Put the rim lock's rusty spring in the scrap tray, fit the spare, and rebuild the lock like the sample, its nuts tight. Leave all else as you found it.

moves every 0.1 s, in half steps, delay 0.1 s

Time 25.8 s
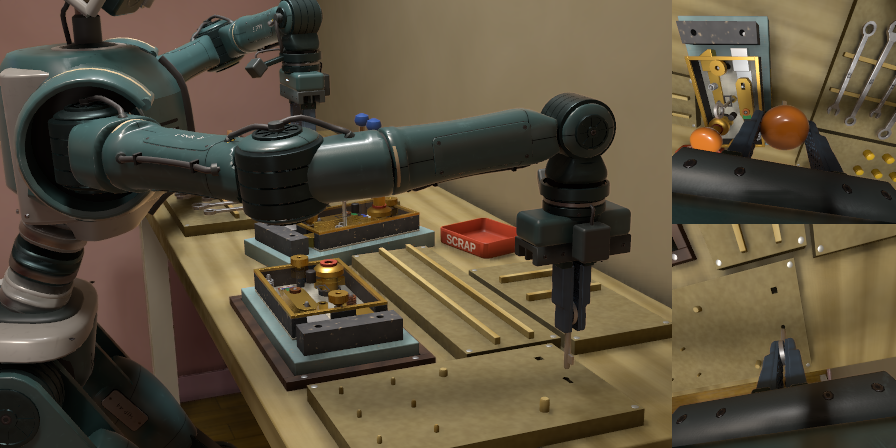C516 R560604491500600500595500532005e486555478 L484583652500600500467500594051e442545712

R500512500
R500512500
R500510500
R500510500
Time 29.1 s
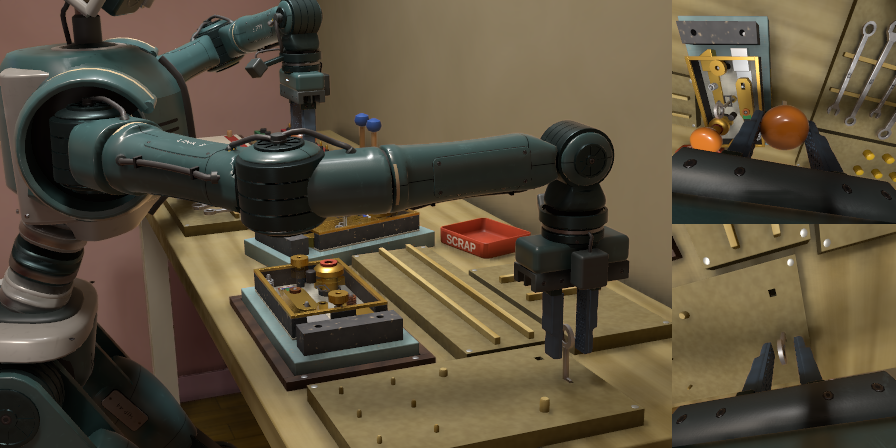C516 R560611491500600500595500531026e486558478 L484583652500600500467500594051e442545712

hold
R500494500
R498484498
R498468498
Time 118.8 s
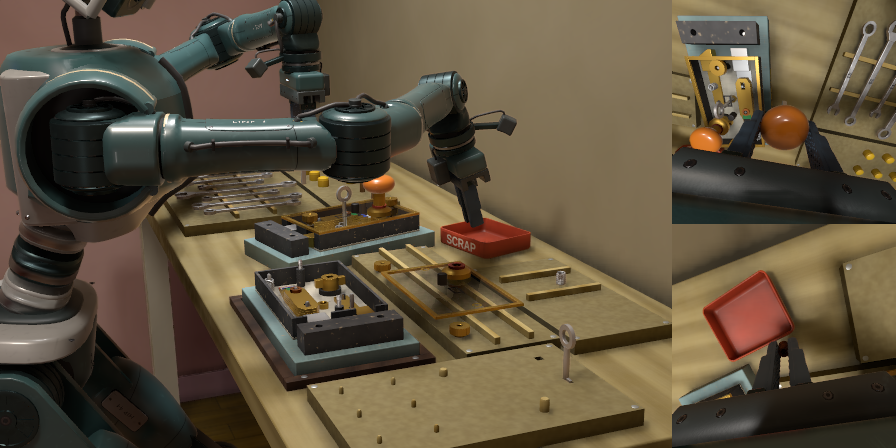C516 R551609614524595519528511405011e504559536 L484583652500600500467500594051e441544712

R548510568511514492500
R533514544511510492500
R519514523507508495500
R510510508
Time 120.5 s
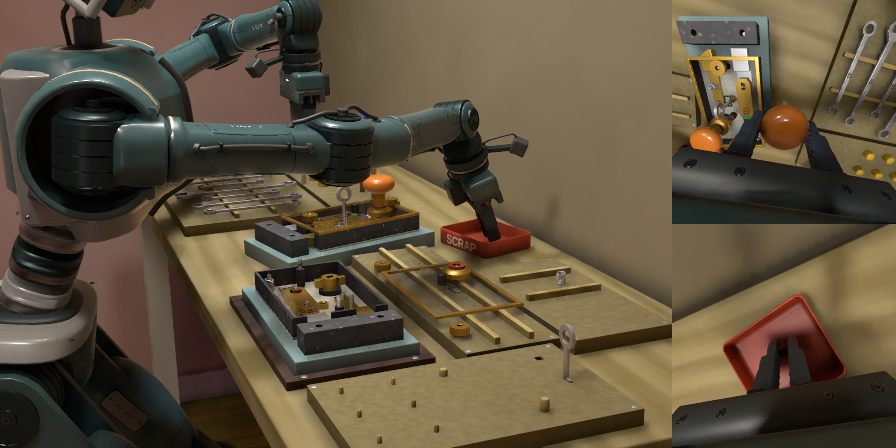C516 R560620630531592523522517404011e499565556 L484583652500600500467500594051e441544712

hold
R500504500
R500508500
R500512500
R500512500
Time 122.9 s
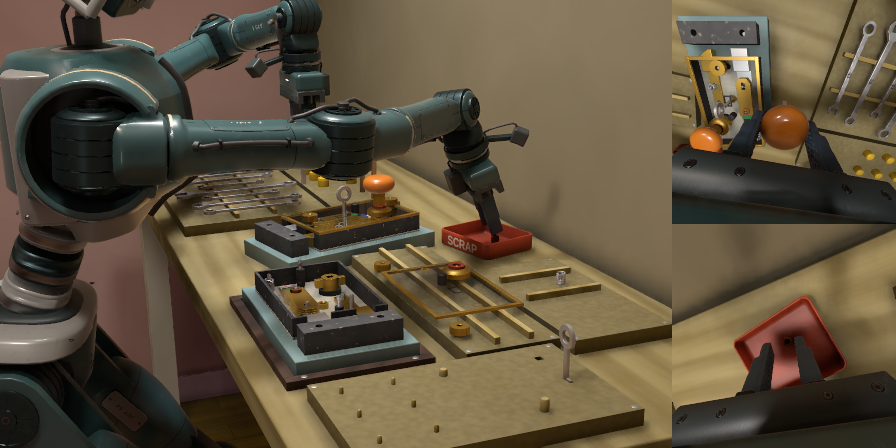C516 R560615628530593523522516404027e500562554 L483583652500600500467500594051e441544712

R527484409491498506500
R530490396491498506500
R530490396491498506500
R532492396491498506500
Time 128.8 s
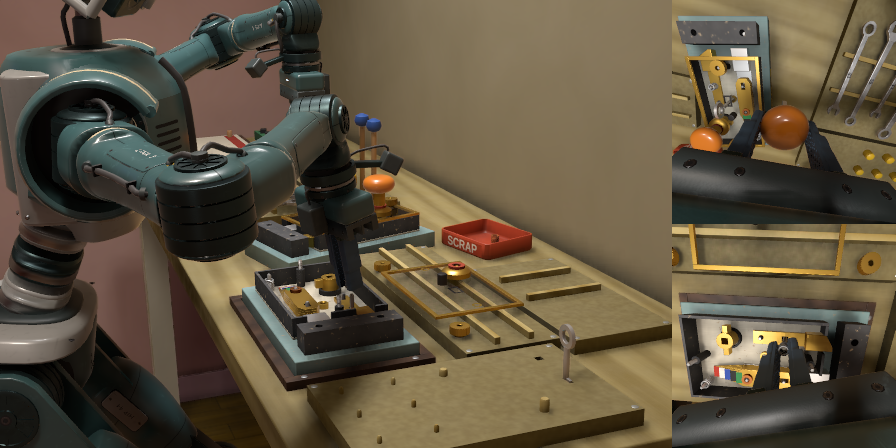C516 R502607541515598511556500417011e470559464 L483583652500600500467500594051e441544712

R502510500
R500510500
R498510500
R500510500
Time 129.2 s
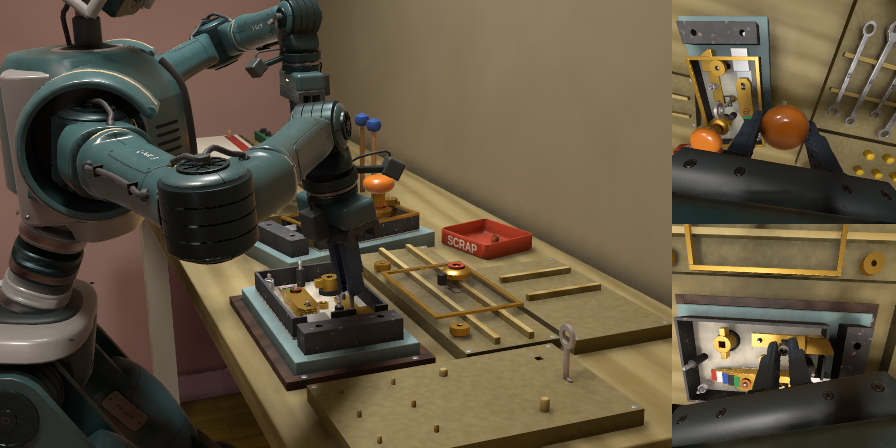C516 R503609541515598511556500417011e470559464 L484583652500600500467500594051e441544712

R500510500
R500512500
R500514500
R500514500
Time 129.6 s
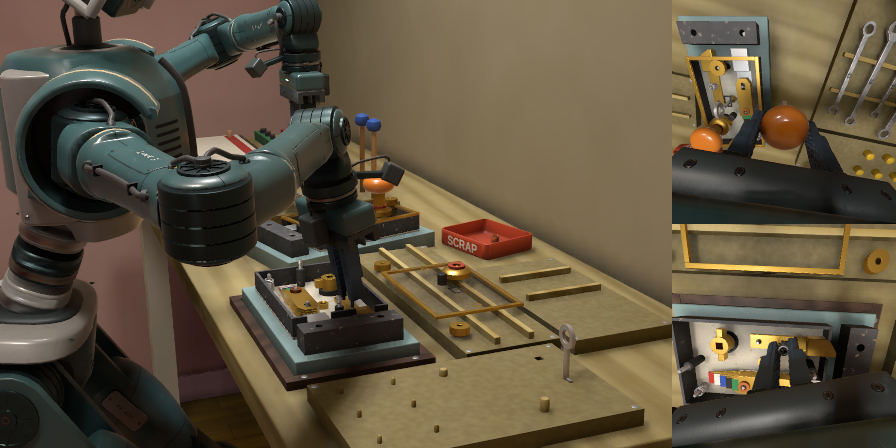C516 R503610541516598511556500417011e470560464 L483583652500600500467500594051e441544712

R500516500
R500516500e500500500
R500516500e500500500
R500516500
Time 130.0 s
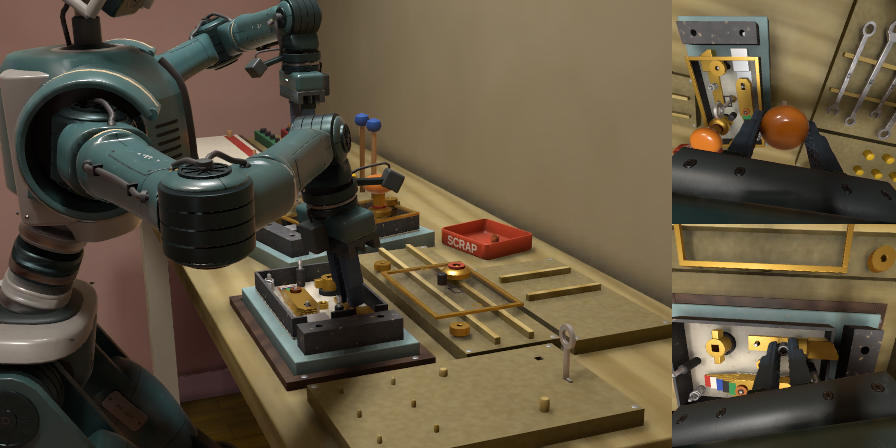C516 R503612541516598511556500417011e470560464 L483583652500600500467500594051e441544712

R500516500
R500516500
R500520500
hold
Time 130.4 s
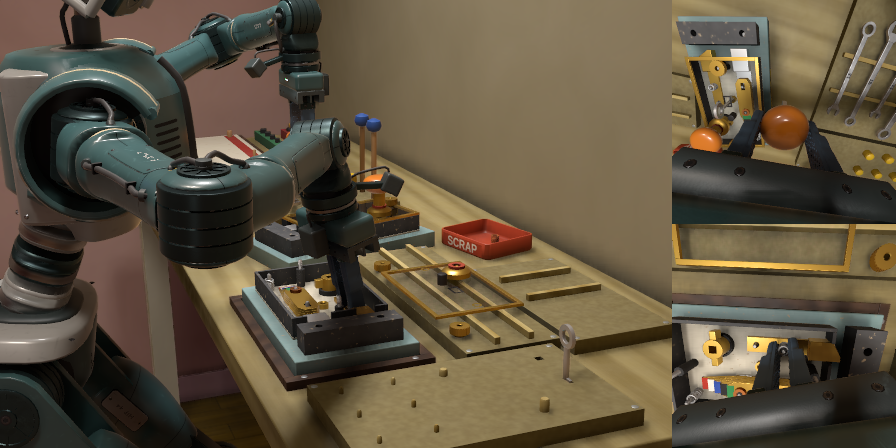C516 R503613541516598511556500417011e469561463 L483583652500600500467500594051e441544712

R502502500
hold
R500502500500500500500
hold
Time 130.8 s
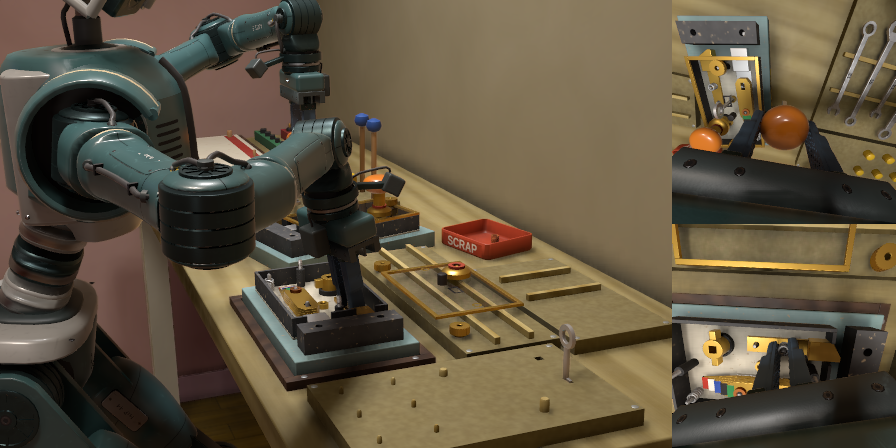C516 R503613541515598511556500417011e470561463 L484583652500600500467500594051e441544712

hold
hold
R500502500500500500512
hold
hold
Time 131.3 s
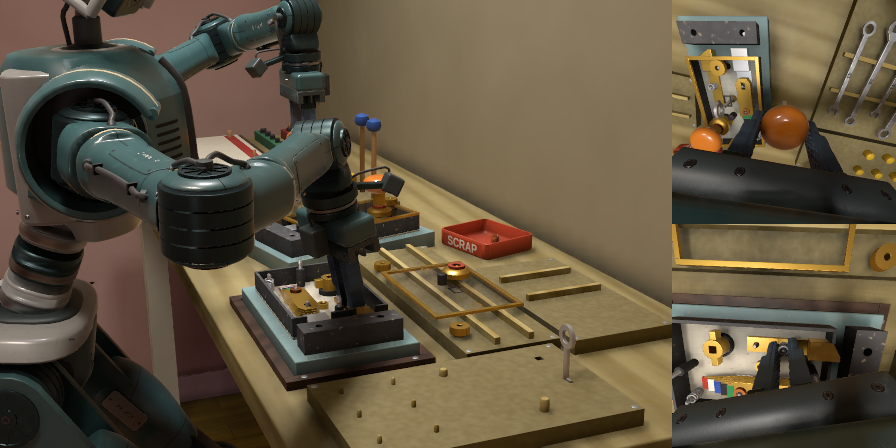C516 R503613541516598511556500417011e469561463 L483583652500600500467500594051e441544712

hold
R502500498
R502496498
R500490500
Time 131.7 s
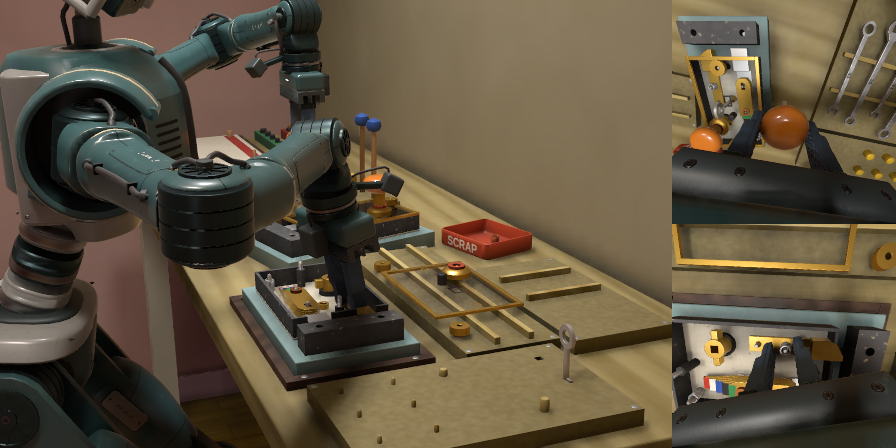C516 R503613541516598511556500417023e469561463 L483583652500600500467500594051e441544712

R500480500
R500472500498498500503
R500466500496494503500
R510466510497490505500
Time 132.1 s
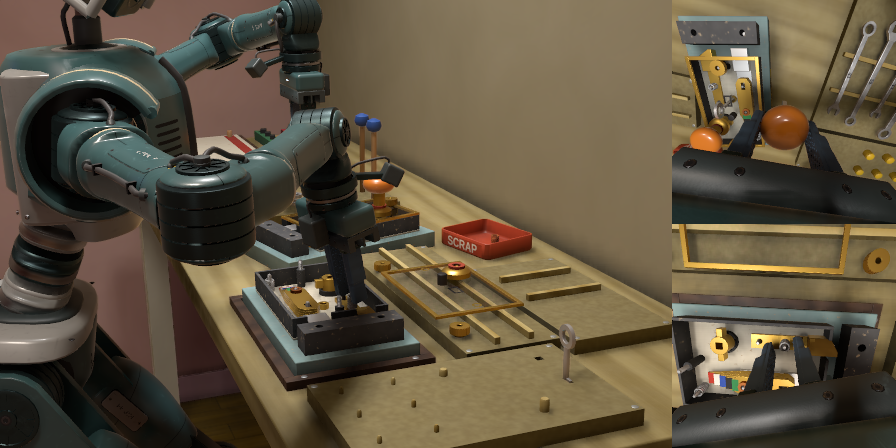C516 R503610540516598511556500417023e470559463 L484583652500600500467500594051e441544712

R533476524495488505500
R557488540493484505500
R571500549491482506500
R576508552491482506500
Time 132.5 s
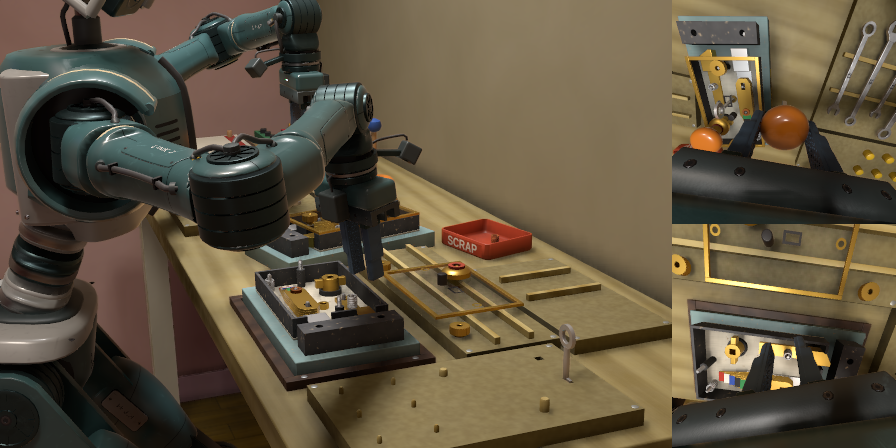C516 R510604546511599508564499423026e479558470 L483583652500600500467500594051e441544712

R576510554493484505500e562498575
R572512553495484507500e554492575
R564514544495482507500e542500567
R549516533495484505500e532504557
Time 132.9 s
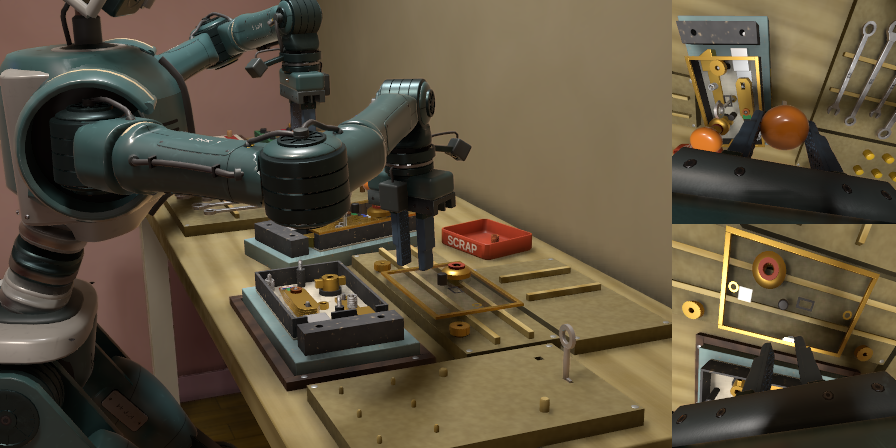C516 R526606557504600503573499432026e493558487 L484583652500600500467500594051e441544712

R531518520495488503500
R514516509496492503500
hold
hold
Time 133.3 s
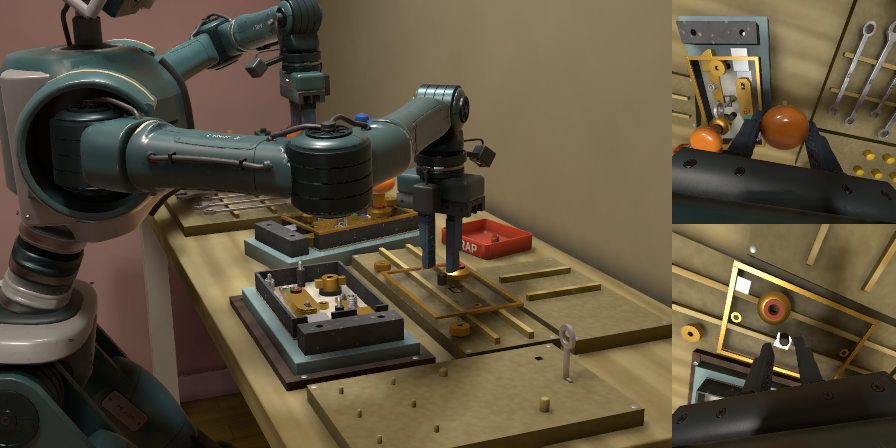C516 R533610563500600500580500440026e498559496 L484583652500600500467500594051e441544712

R500500500
hold
hold
R500504500
R500510500
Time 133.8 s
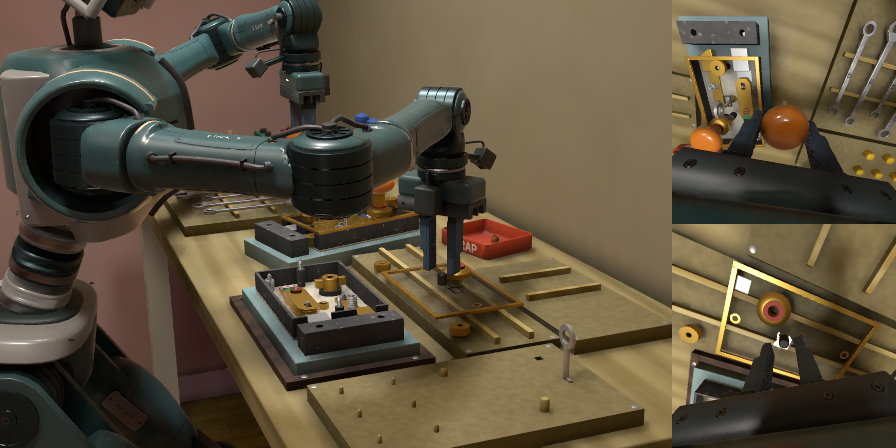C516 R533610563500600500580500440026e498559496 L484583652500600500467500594051e441544712

R500520500
R500522500
R500518500
R500510500
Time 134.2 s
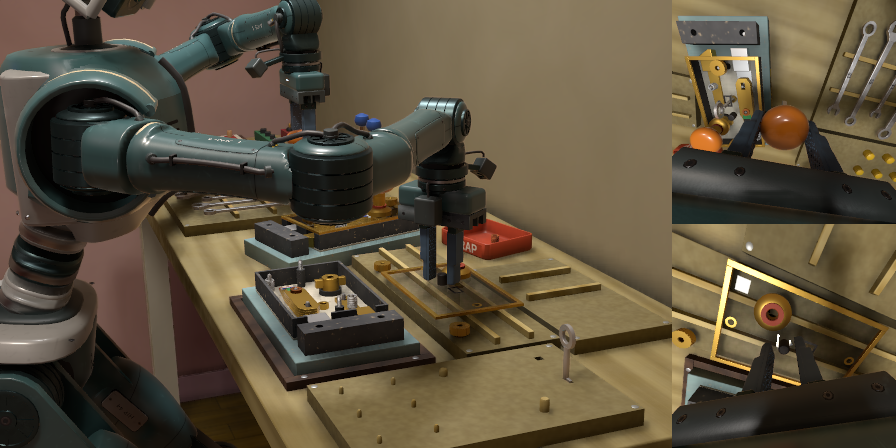C516 R533614563500600500580500440026e498560496 L484583652500600500467500594051e441544712

hold
hold
R500500500502500500473
hold
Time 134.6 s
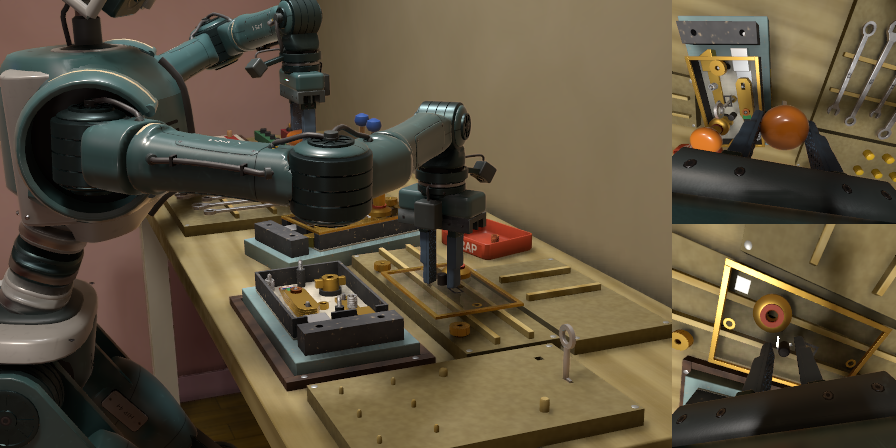C516 R533615563500600500580500440025e498561496 L484583652500600500467500594051e441544712

hold
hold
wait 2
R500496500
R500492500
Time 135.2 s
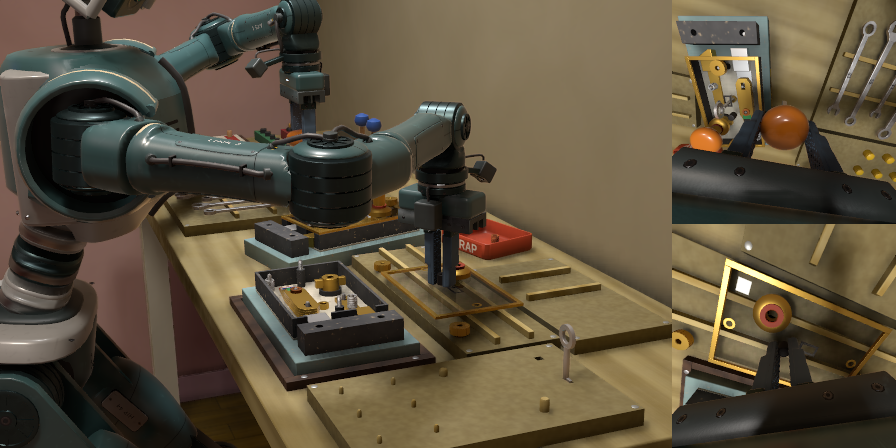C516 R533615563500600501580501440012e497561496 L484583652500600500467500594051e441544712

R500480500
R496468499
R485452495
R467442490
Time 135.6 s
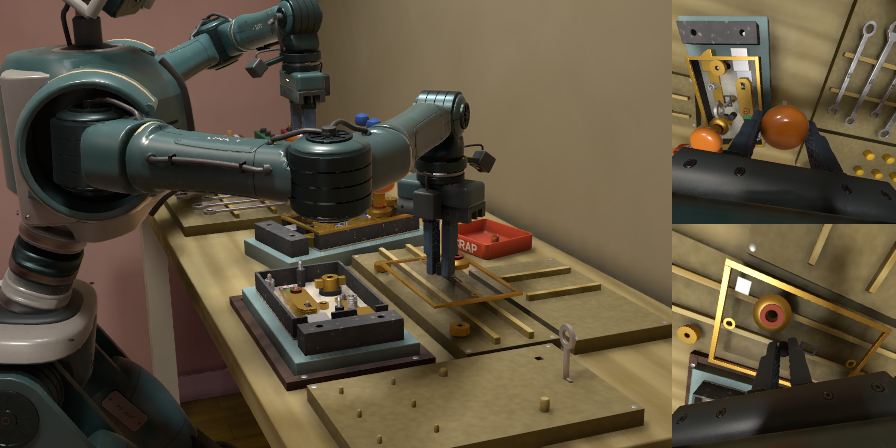C516 R532610562500600501580501440012e497560496 L484583652500600500467500594051e441544712

R442452483
R418470478498498500500
R409484475
R407490474
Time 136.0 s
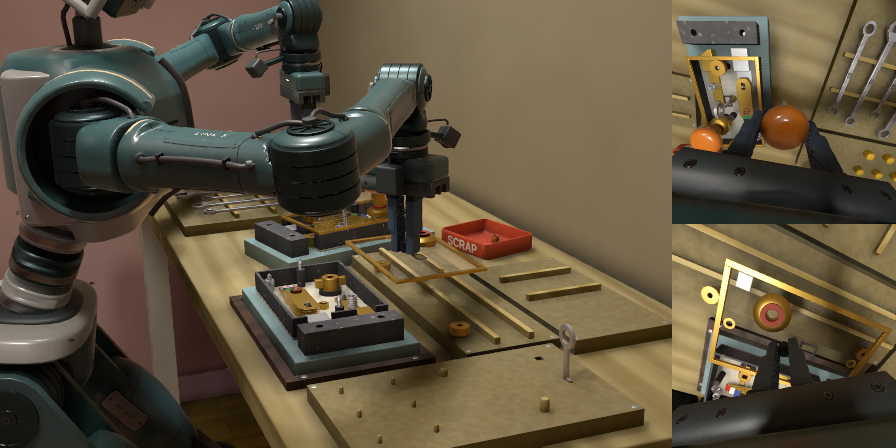C516 R518601558500600500580500441012e494556489 L484583652500600500467500594051e441544712

R405494474
R405498474
R416502478
R429506482
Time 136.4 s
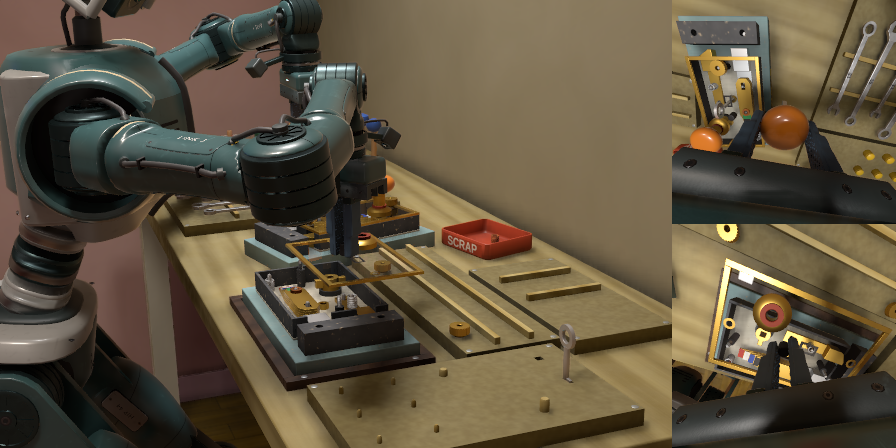C516 R498600553501600500580500441012e488556480 L484583652500600500467500594051e441544712

R453510487e484496481
R474512493
R491508498
hold
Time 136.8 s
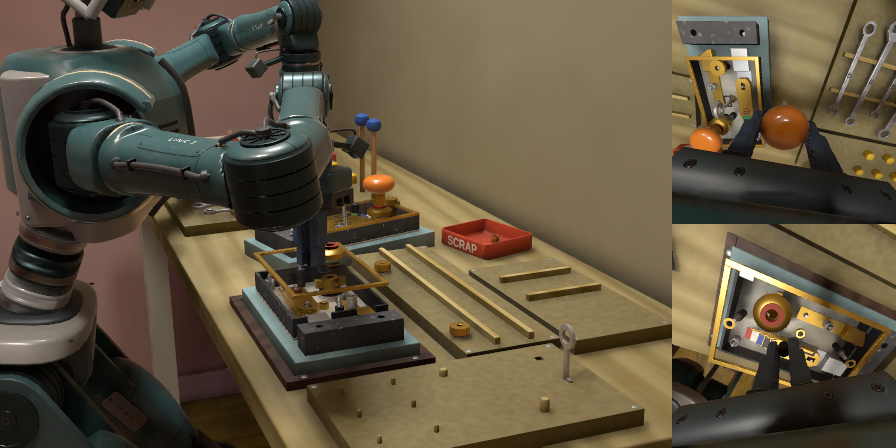C516 R489602551500600500580500441012e484556476 L484583652500600500467500594051e441544712

hold
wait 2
R500500500500502500500
R500502500
R502506500
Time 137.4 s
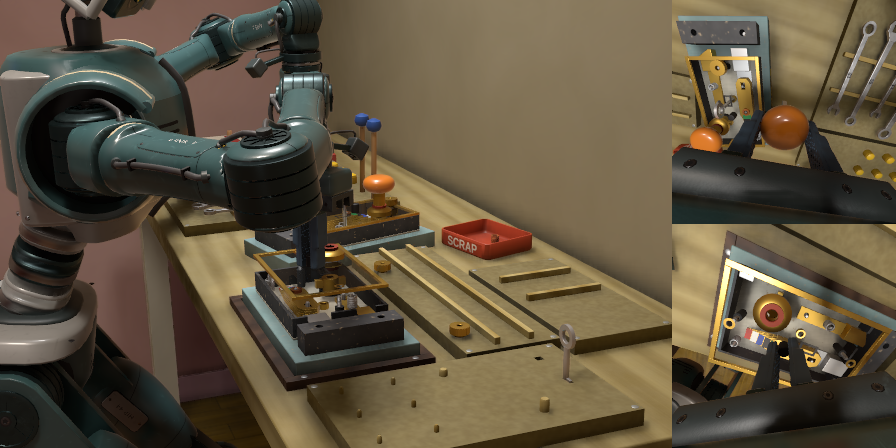C516 R489603551500600500580500440012e484556476 L484583652500600500467500594051e441544712

R502510500
R500510500
R498508500
R500508500
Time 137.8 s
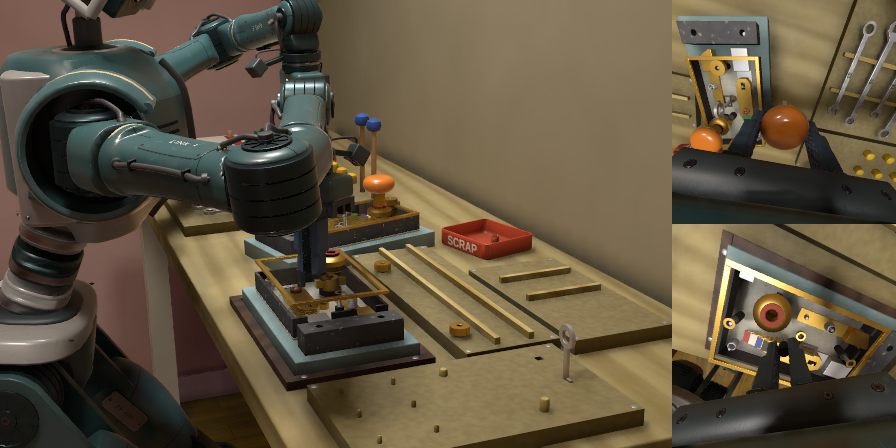C516 R490605551500600500580500440012e484557476 L484583652500600500467500594051e441544712

R500510500
R500510500
R500510500
R500508500
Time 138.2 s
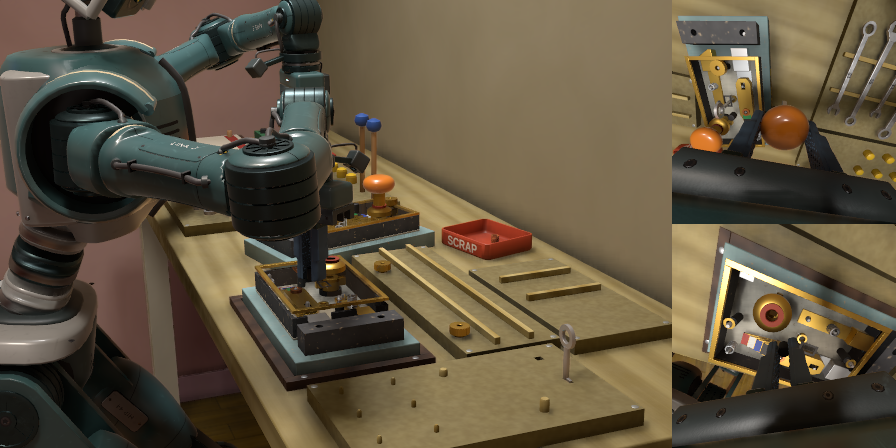C516 R490607551500600500580500440012e484558476 L484583652500600500467500594051e441544712

R500508500
hold
R500498500500500500500
hold
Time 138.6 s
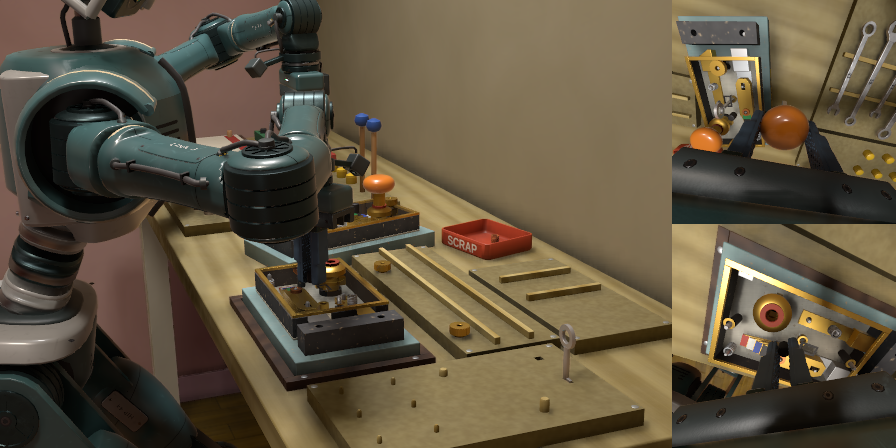C516 R490608551500600501580500440012e484559475 L483583652500600500467500594051e441544712

hold
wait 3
R500500500500500500513
hold
hold
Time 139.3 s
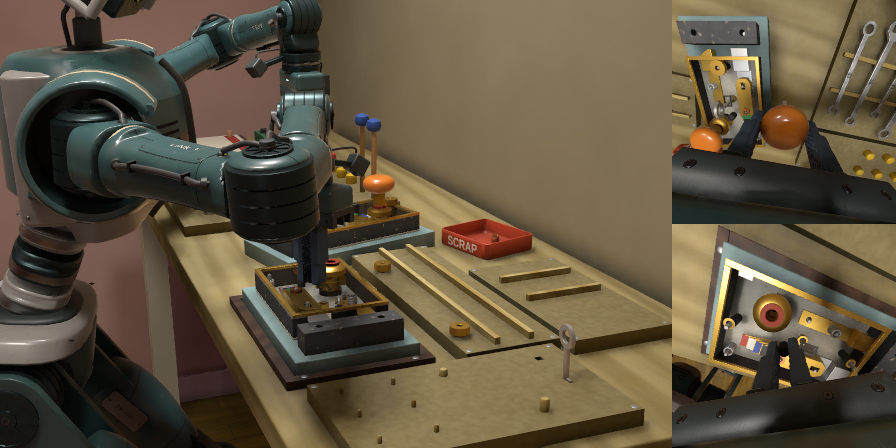C516 R490608551500600501580500440013e484559475 L484583652500600500467500594051e441544712

hold
R500500498
R500496498
R500492500
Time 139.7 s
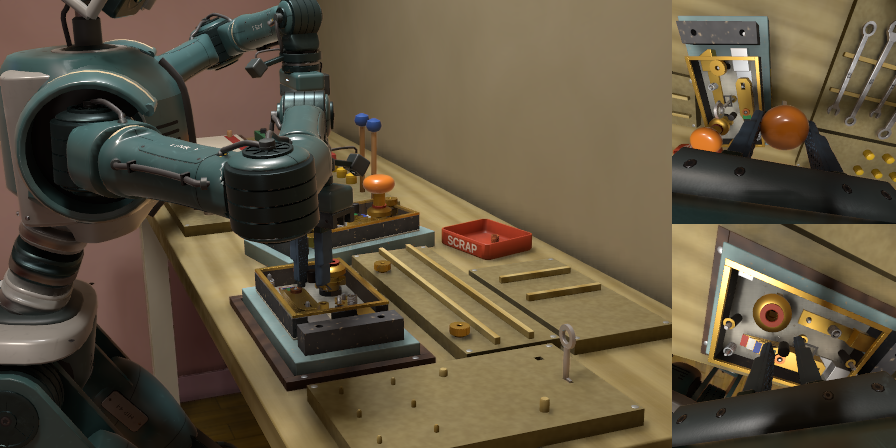C516 R490608551500600501580500440025e484559475 L484583652500600500467500594051e441544712

R500484500
R500476502498498500512
R504474507498488500500
R509478516500474500500
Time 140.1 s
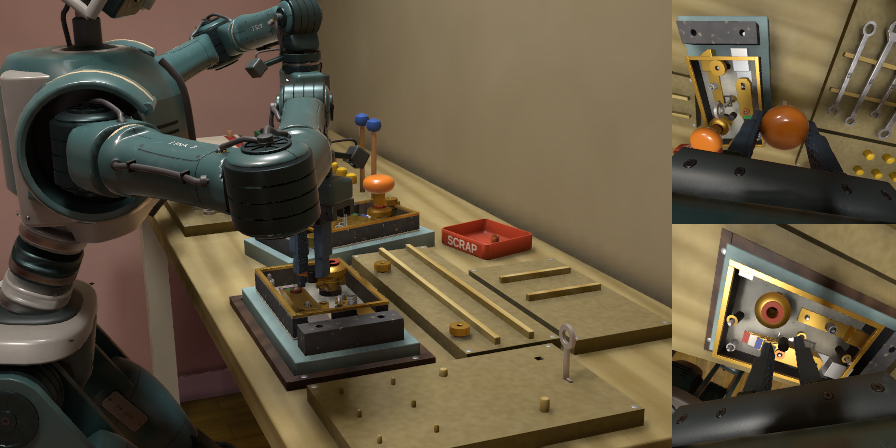C516 R490605551500600500580500440026e484557476 L484583652500600500467500594051e441544712

R520486531500448500500
R532492547500424500500
R538496558500408502500
R541500561500402502500e538498560
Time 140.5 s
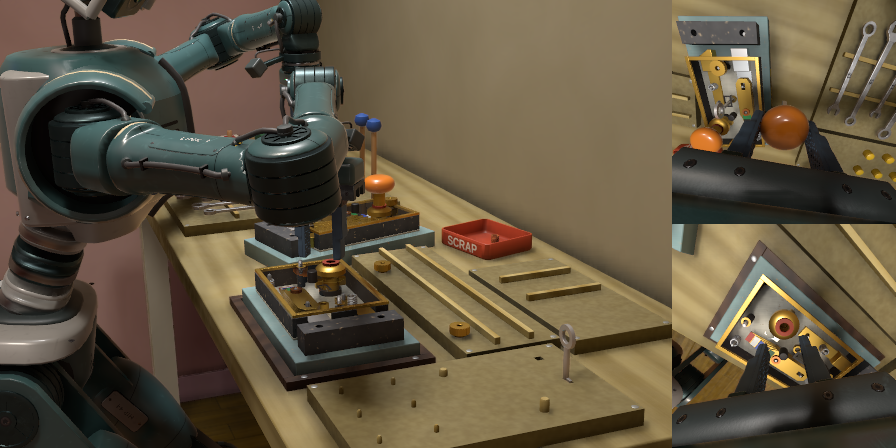C516 R493601556500600500594500466037e490556483 L483583652500600500467500594051e441544712

R541504561500400500500
R539508562502398500500
R538512560502398500500
R538516560500398500500
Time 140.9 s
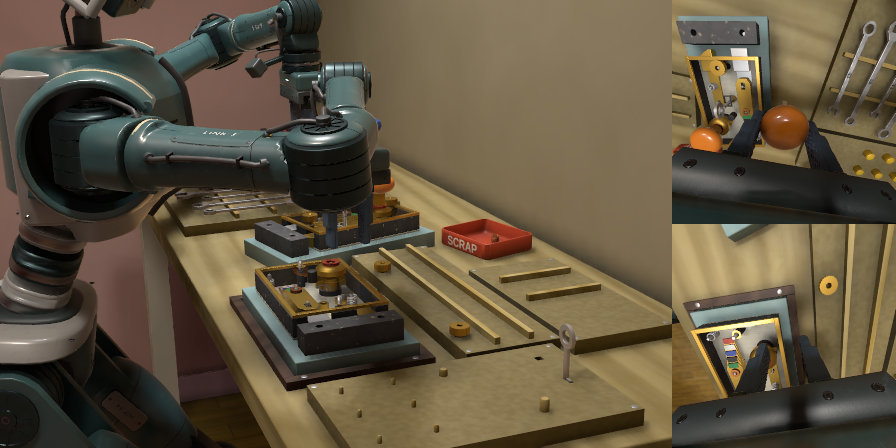C516 R503602571499600500588501547037e498557497 L484583652500600500467500594051e441544712

R538524558500398500500
R535530554502400500500
R529534543502406500500
R523534532500414500500e507508535
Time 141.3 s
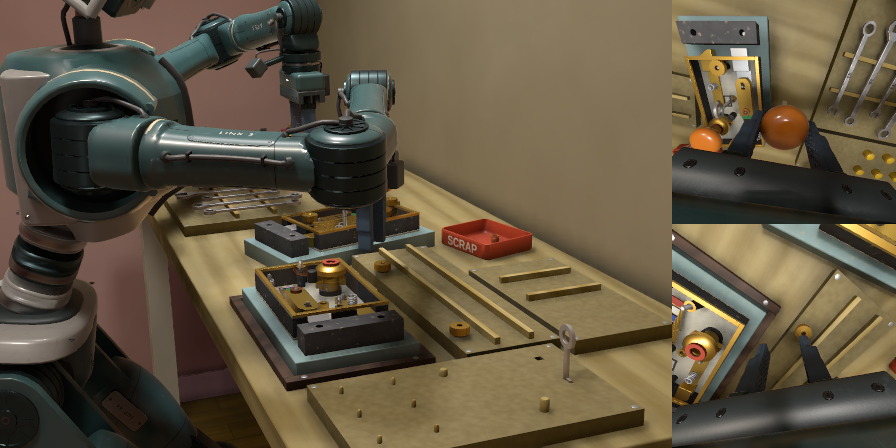C516 R511607584499600500531500595037e502560509 L484583652500600500467500594051e441544712

R512528520500436500500e504506518
R506520509502460500500e501504506
R502510502502482500500
hold
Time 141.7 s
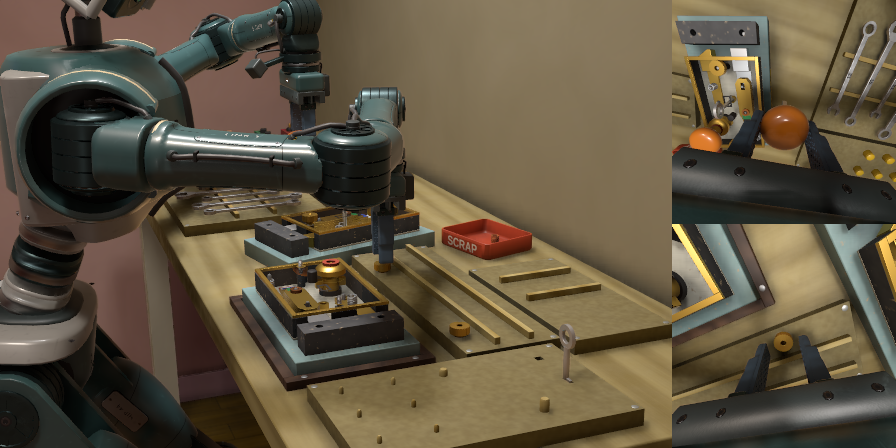C516 R514614589499600500482500598037e503562514 L483583652500600500467500594051e441544712

hold
R500500500500500500500
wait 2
R500504498
R500508498
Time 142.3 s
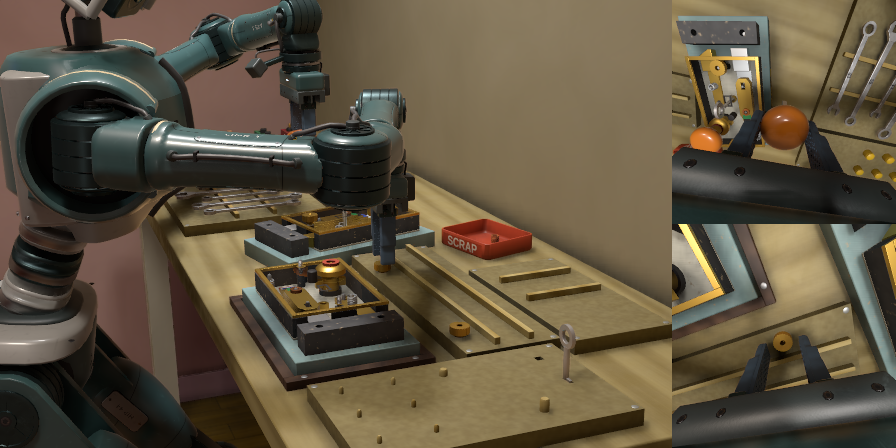C516 R514614589500600500480500598037e503562514 L484583652500600500467500594051e441544712

R500514498
R500520500
R500518500
R500510500
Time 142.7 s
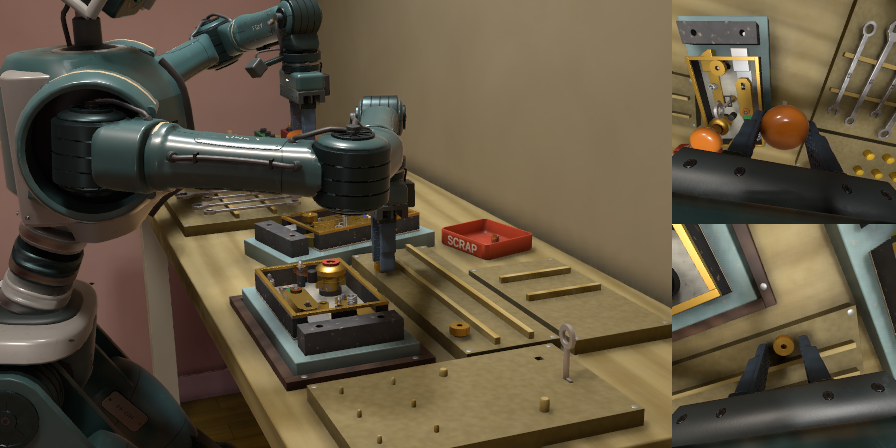C516 R514616588500600500480500598037e503563514 L484583652500600500467500594051e441544712

R500504500
hold
R500500500500500500475
hold
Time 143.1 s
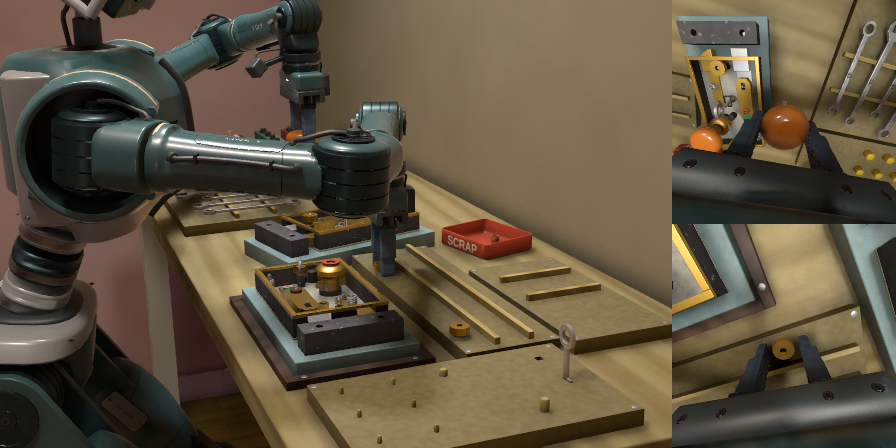C516 R514618588500600500480500598037e503564514 L484583652500600500467500594051e441544712

hold
hold
hold
hold
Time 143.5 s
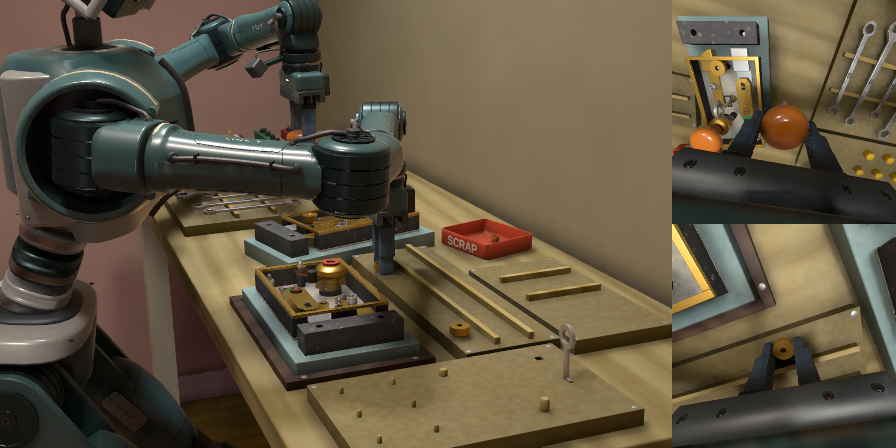C516 R514618588500600500480500598023e503564514 L484583652500600500467500594051e441544712

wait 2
R500494500
R498488498500498500500
R495478497500492500500
R491472494500482500500
R476462482498462500500
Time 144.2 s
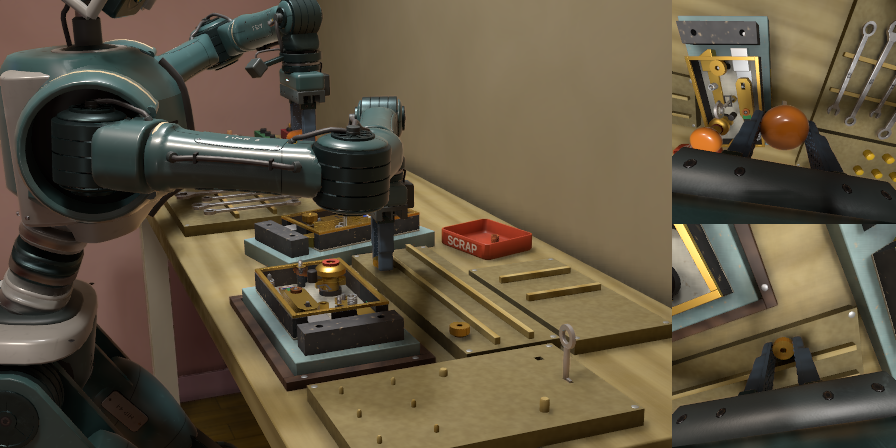C516 R514616588500600500478500598023e503562513 L484583652500600500467500594051e441544712

R459454469498446500500
R443454458500436500500
R433462450500430502500
R428472447498428502500
